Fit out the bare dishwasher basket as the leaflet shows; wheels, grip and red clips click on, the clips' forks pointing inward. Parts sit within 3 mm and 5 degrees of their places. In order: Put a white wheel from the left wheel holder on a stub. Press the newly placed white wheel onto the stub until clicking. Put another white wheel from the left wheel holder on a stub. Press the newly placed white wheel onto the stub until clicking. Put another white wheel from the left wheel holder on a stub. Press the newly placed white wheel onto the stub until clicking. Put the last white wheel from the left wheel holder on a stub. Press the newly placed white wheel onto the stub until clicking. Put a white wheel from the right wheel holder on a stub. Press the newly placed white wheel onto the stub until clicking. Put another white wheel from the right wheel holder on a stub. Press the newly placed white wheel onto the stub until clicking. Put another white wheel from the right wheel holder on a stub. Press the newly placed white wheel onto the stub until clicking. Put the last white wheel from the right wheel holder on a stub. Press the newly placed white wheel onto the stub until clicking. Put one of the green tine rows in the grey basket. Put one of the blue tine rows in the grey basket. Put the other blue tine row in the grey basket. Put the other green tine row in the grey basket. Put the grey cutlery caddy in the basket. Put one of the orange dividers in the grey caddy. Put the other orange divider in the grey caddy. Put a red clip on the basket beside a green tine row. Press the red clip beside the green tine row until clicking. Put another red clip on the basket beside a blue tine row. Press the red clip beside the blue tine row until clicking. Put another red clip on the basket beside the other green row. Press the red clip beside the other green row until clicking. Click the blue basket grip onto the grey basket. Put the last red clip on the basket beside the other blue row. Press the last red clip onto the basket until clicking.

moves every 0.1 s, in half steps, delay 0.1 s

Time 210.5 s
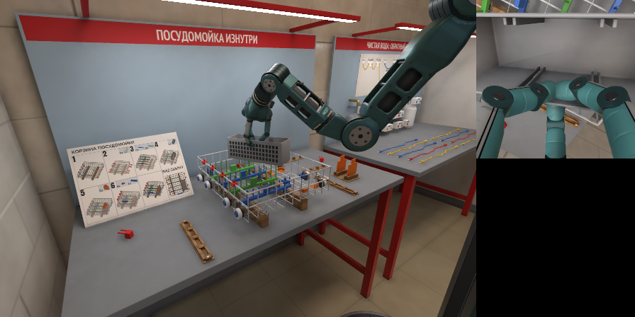C520 R518552452487597519536523410000t500494650i506503649m491505651e585536407

R584510573503524498500
R584512573506526499500
R584514573506526499500
R583518571503528498500
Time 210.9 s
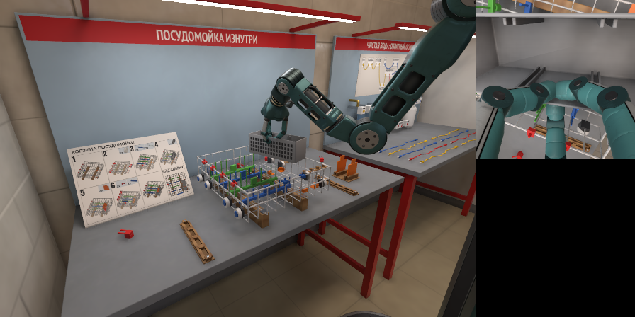C520 R536555467492597524519525405000t500494650i506503649m491505651e593540411

R579532568503530498500
R573548562505530497500
R549572539503520498500
R519594514
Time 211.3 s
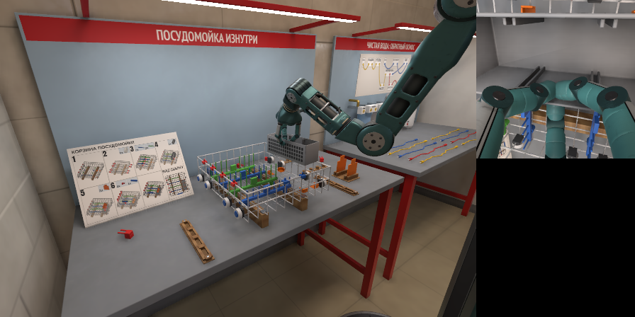C520 R551565480497596527501527404000t500494650i506503649m491505651e601542412

R503596501502502499500
R498582497
R496550497
R499520498
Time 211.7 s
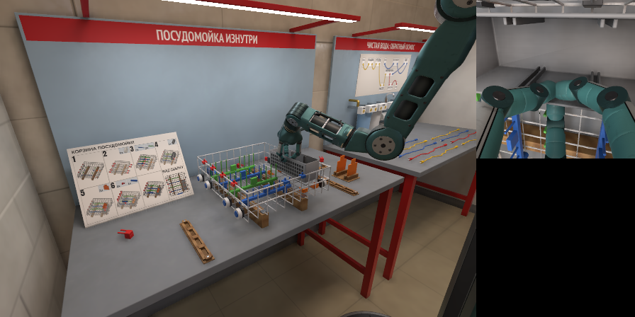C520 R551582480498596527500527404000t500494650i506503649m491505651e605544409

hold
hold
hold
hold
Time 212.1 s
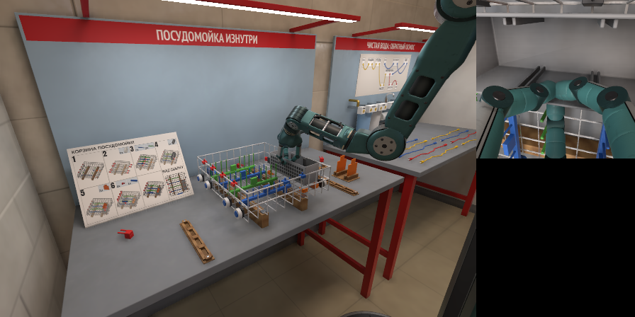C520 R551582480498596527500527404000t500494650i506503649m491505651e605544409

hold
R500496500
hold
hold
hold
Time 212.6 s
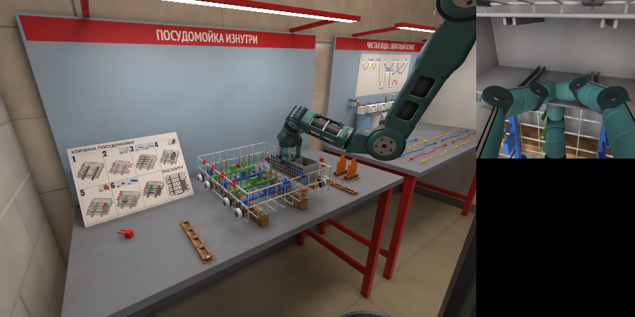C520 R551582480498596527500527404000t500494650i506503649m491505651e605544409

R500506500499500503500
R500512500497500504500
R500514500497500504500
R500510500
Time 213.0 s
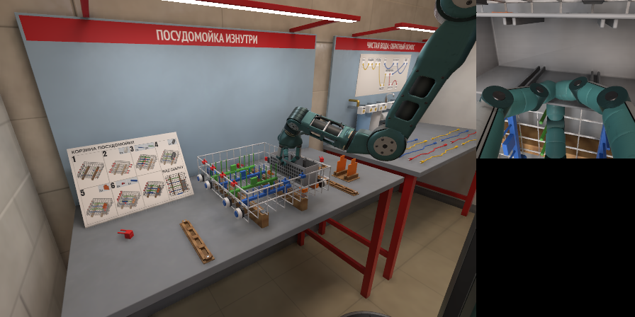C520 R551584480496596526500526403000t500494650i506503649m491505651e605544409

R499508498
R499508498
R500510500
R502512499
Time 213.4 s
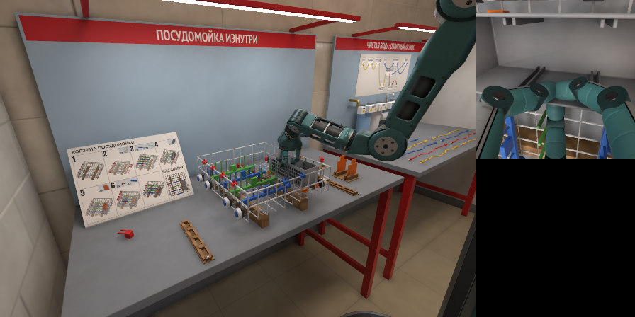C520 R551586480495596526500526403000t500494650i506503649m491505651e606544408

R502512499
R502512499
hold
R500502500
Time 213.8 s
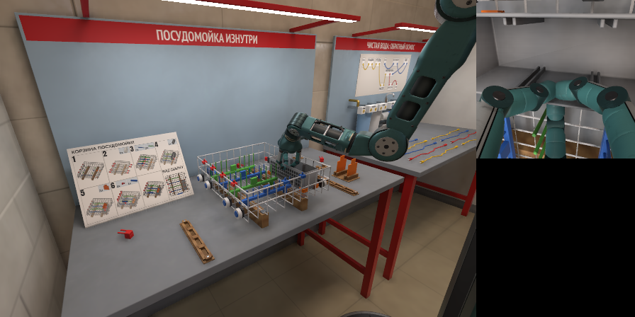C520 R551589480495596526500526403000t500494650i506503649m491505651e606544408

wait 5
R500500500
hold
hold
Rt500520486i476486479m529483476
Rt500507494i489494491m515491489
Rt500491501i507504501m497502499
Rt500485503i513508504m490506502
R500500500t500484503i515509504m489506502
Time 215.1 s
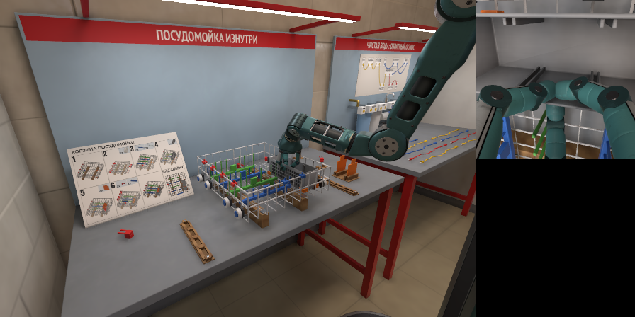C520 R551589480495596526500526403004t500490650i508504649m489506650e606544408

Rm491505502
Rt500497501i504502501m496502501
Rt500501500m499500500
R500488500m501499500
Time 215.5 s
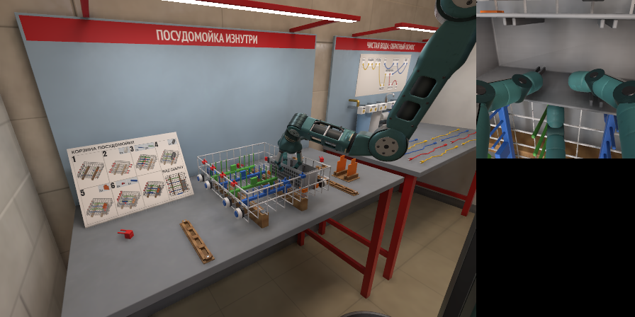C520 R551589480496596526500526403030t500477653i520512653m480512653e606544408

R500466500i499499500
R511444508498504501500
R532432521496510500500
R557436537491516500500
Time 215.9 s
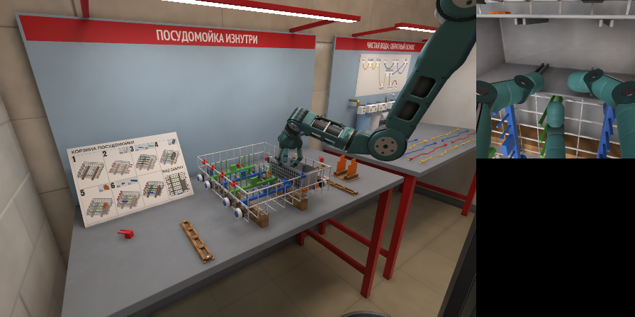C520 R553581481496597525498525403027t500478653i519511653m481511653e605543410

R577452549490518499500
R588474556490518499500
R591490557491518500500
R593502556491518500500
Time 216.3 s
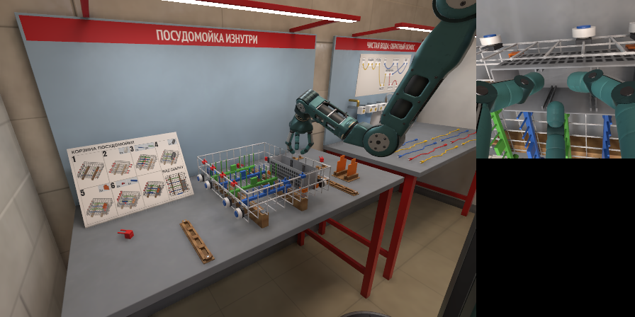C520 R569572491498598519486519403027t500478653i519511653m481511653e607542416

R593510556491518500500
R590516555493518499500
R590520555493516499500
R592522554493516499500
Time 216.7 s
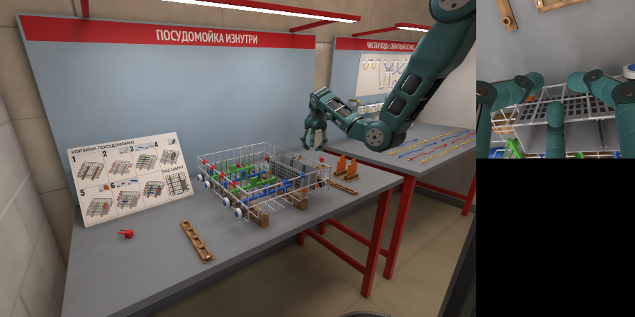C520 R588575502500599513473512404027t500478653i519511653m481511653e611541423

R592522554493516499500
R592524554493516499500
R591524553494514501500
R593524552494514501500
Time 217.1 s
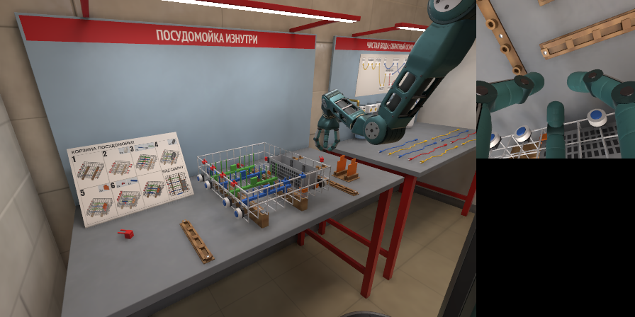C520 R608580514501600506462506408027t500478653i519511653m481511653e616538432

R593524552494516501500
R585522546494514501500
R574518539496512500500
R551512526497508499500
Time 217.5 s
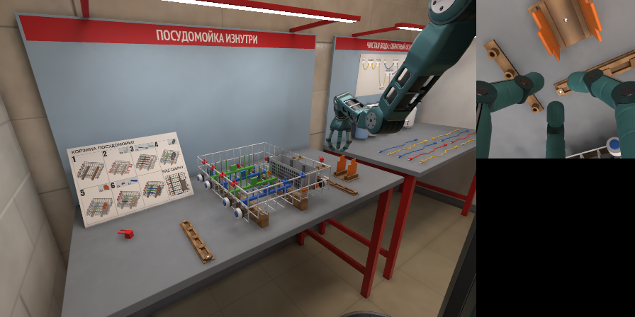C520 R626585524499600501453500412027t500478653i519511653m481511653e622532443

R523504512
hold
hold
hold
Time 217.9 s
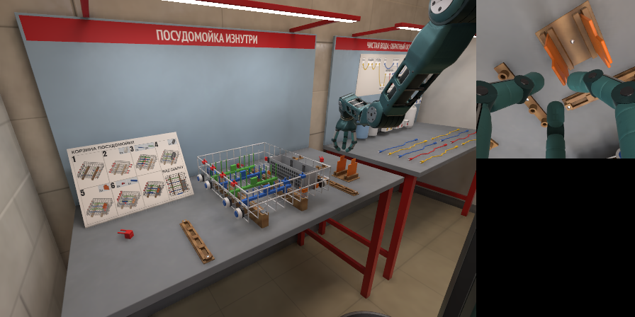C520 R631586526500600500451500413027t500478653i519511653m481511653e623531445

hold
R500522500
R498542501
R497546499
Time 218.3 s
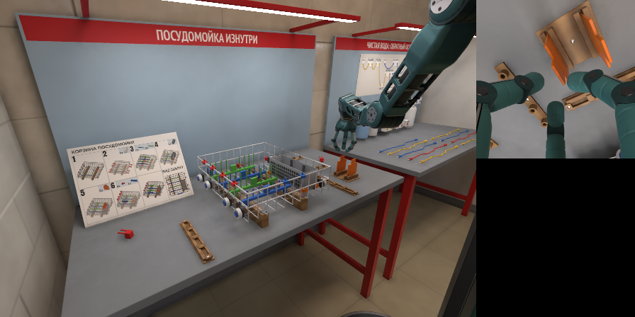C520 R631589526500600500451500413027t500478653i519511653m481511653e623531445

R498536501
R500530500
R502522499
R502512499
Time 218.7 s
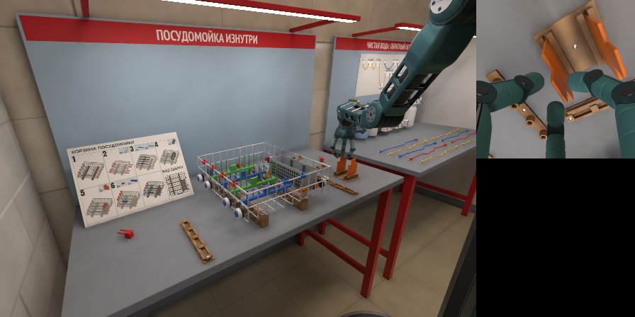C520 R631596526500600500451500413027t500478653i519511653m481511653e623530445

hold
hold
Rt500503500i497499500m502499500
Rt500505500i496497500m504497500
Rt500505500
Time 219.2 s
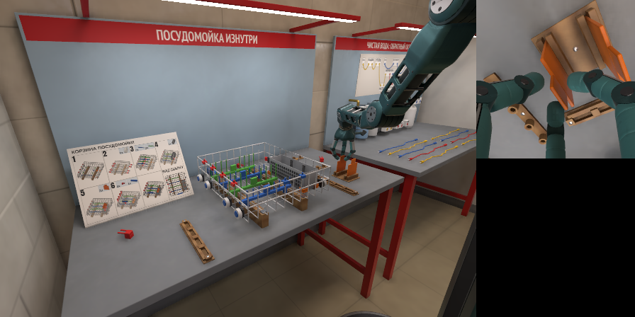C520 R631597526500600500451500413025t500480653i518510653m482510653e623530445

Rt500505500i495497500m505497500
Rt500505500i495497500m505497500
Rt500505500i495497500m505497500
Rt500505500i495497500m505497500
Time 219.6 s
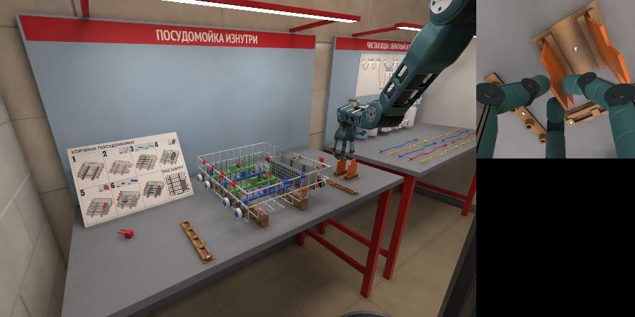C520 R631597526500600500451500413012t500486653i513507653m487507653e623530445

Rt500506497i492495496m508495496
Rt500515492i480489487m519489487
Rt500521486i472484477m527485478
Rt500517489i474485479m522487483
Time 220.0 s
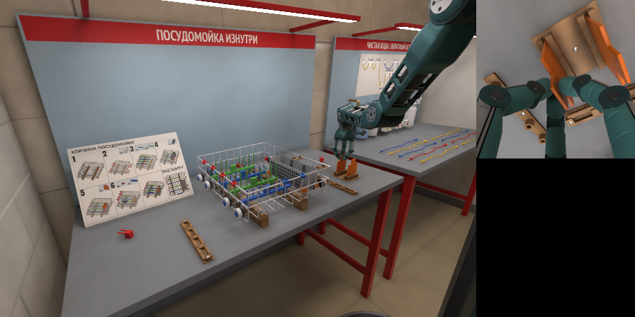C520 R631597526500600500451500413002t500492651i510506652m493504651e623530445

R498494501t500517489i472484477m522488483
R498486501t500519489i469482475m524486481
R500480500t500519487i468482473m525486479
R499478498t500520487m526486479
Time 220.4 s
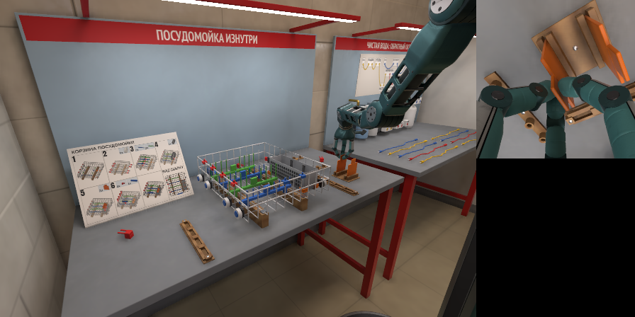C520 R631595526500600500451500413000t500493650i510506652m494503650e623531445

R500476500t500519488i470482475m525487480
R500476500t500518488i471483476m524487481
Ri471483477m524486480
R500494500
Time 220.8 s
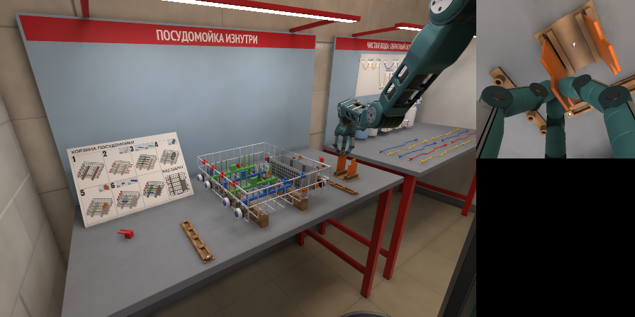C520 R631591526500600500451500413000t500494650i510506652m494503650e623531445

Ri472484478m524486481
hold
R495496498
R471480489499500498500
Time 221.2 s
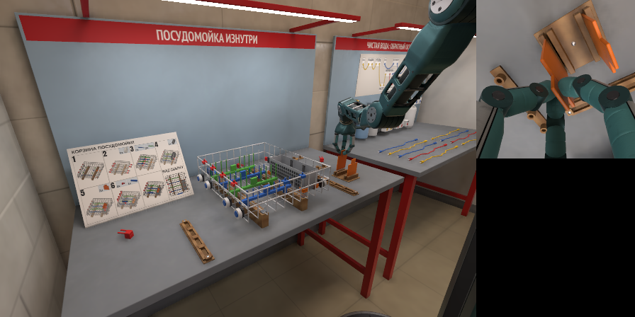C520 R631590526500600500451500413000t500493650i510506652m494503650e623531445

R443460479m523487481
R424444471499502498500t500517489i473484479
R417438466499502498500m523487482
R414436465499500498500
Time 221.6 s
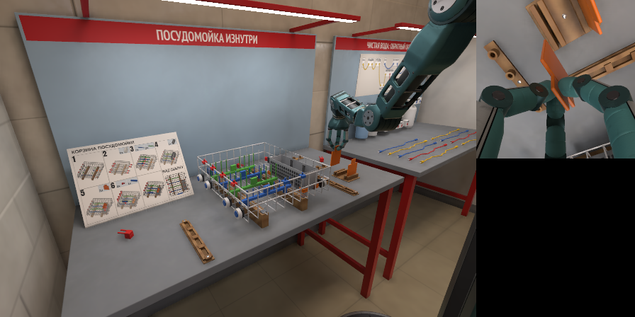C520 R617580521501600500450501413000t500493650i510506652m494503650e617533441

R413438466499500498500
R413438463499500498500
R413438463499500498500
R412440462
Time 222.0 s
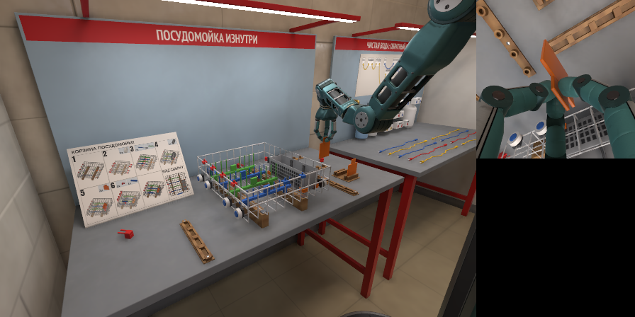C520 R598567513503600501450502413000t500493650i510506652m494503650e608533439

R411444463499500498500
R410448461
R407454460498500497500
R405464457
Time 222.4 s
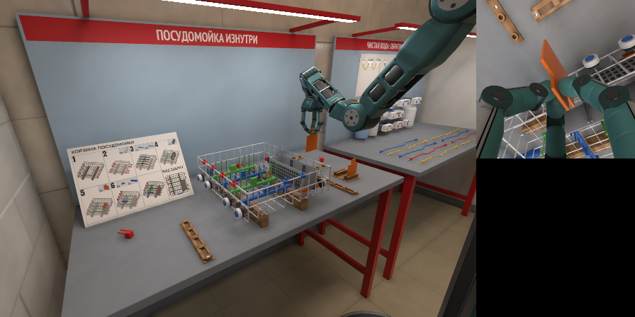C520 R579555505504600501450503413000t500493650i510506652m494503650e598529439

R401478454499500498500
R403500453499500498500
R407520456501500497500
R425538464
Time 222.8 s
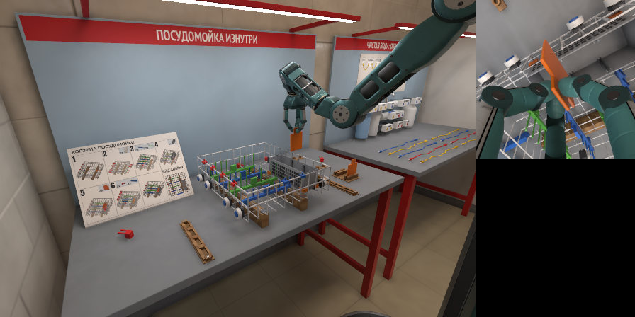C520 R559555495506600501450504413000t500493650i510506652m494503650e587526436

R448544476
R473532488500500500500
hold
hold
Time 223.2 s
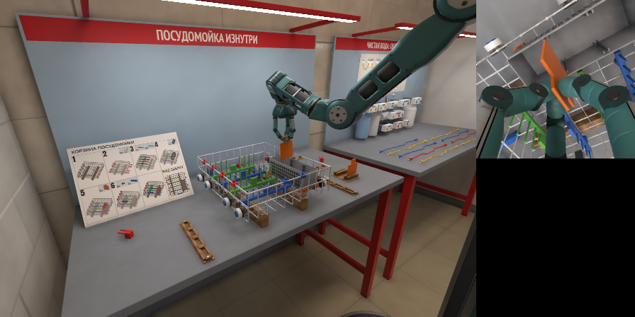C520 R552561492507600501450504413000t500493650i510506652m494503650e584526433

hold
R501502502
R501506502
R501508502
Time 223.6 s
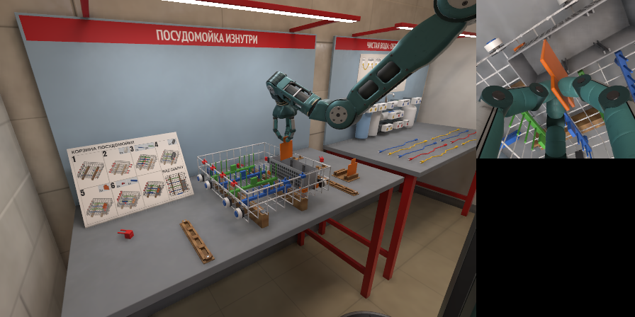C520 R552562492507600501450504413000t500493650i510506652m494503650e584526433

R501508502
R500506500
R499506498
R496506497
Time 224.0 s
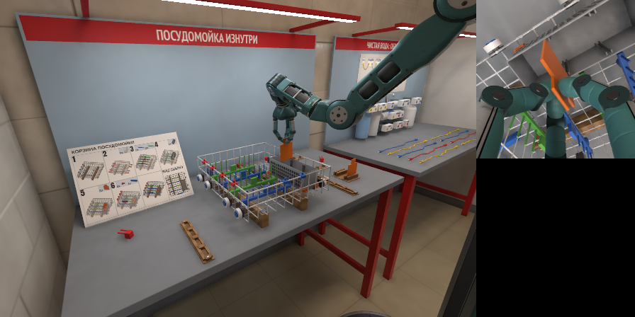C520 R552563492507600501450504413000t500493650i510506652m494503650e584527433

R497506499
R500506500498502501500
R504506503497502504500
R506506503497500506500
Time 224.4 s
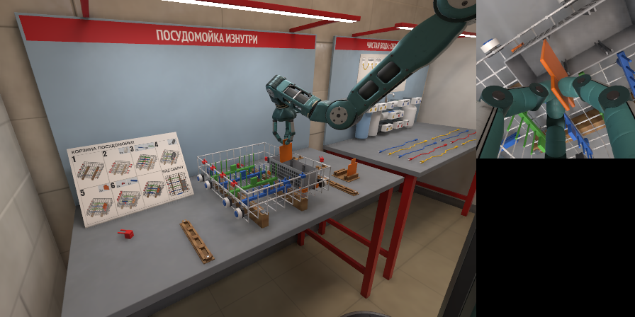C520 R552564492506600500449503414000t500493650i510506652m494503650e585527433

R509506504497500506500
R506506503497500506500
R505504504497500506500
hold
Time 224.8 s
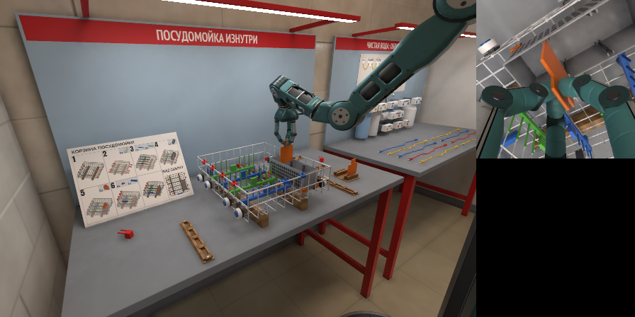C520 R553566493501600497450498414000t500493650i510506652m494503650e587528434

R503500501
hold
R500500500
R500504500
R500522500
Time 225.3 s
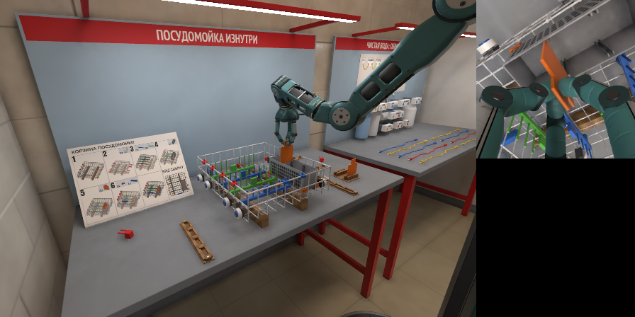C520 R553566493501600497450498414000t500493650i510506652m494503650e587528434

R500542500
R499552498
R500552500
R500544500
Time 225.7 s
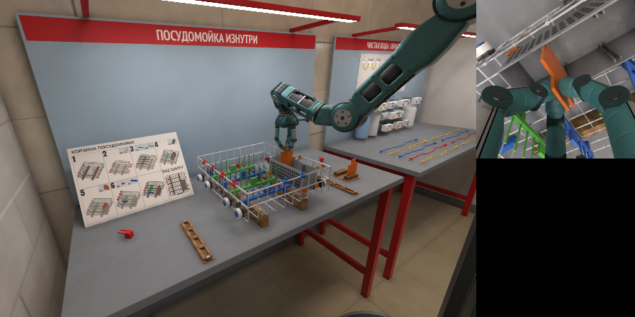C520 R553574493501600497450498414000t500493650i510506652m494503650e588529432

R500534500
R500526500
R502520499
R502512499
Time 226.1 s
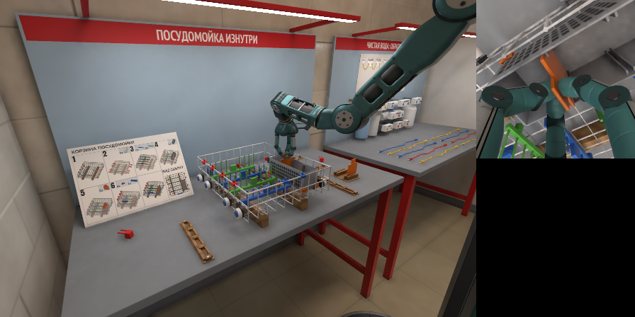C520 R553581493501600497450498414000t500493650i510506652m494503650e589530432

hold
hold
Rt500514491i476486482m519489485
Rt500503497i489493492m507496494
Rt500489502i504502499m492504501
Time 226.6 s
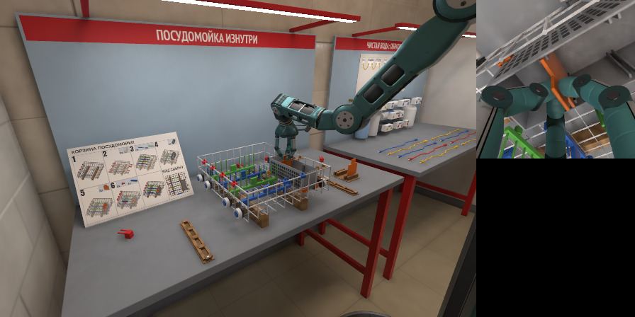C520 R553582493501600497450498414000t500493650i510506652m494503650e589530432

Rt500485502i509505500m487508502
Rt500484503i510506501m485509503
hold
Rt500497501i503502501m496502501
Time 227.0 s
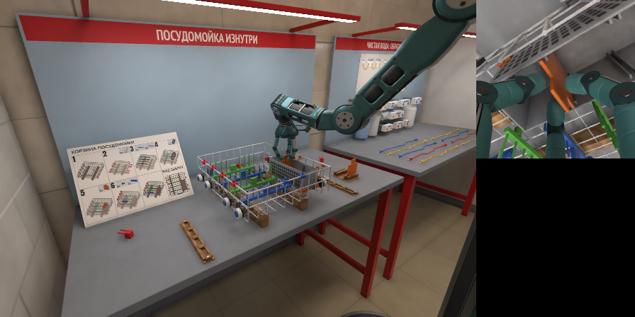C520 R553583493501600497450498414029t500477653i519511652m480511652e589530432

Rt500501500
R498486501
R498460501m501499500
R504448503499506503500t500503499i497498499m502499499
